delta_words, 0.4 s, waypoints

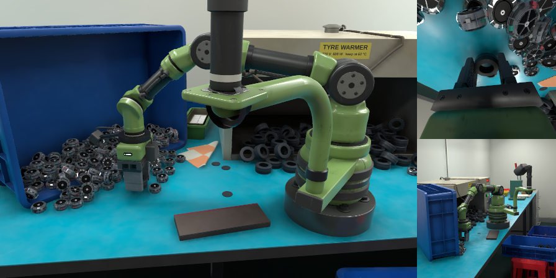R -160 362 667, 0 100 0, 12 0 99, 42. Camera 374, 0 36 93, 100 -1 0

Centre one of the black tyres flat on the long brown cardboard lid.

R right 52 up 34 near 38 cw 14 close 9
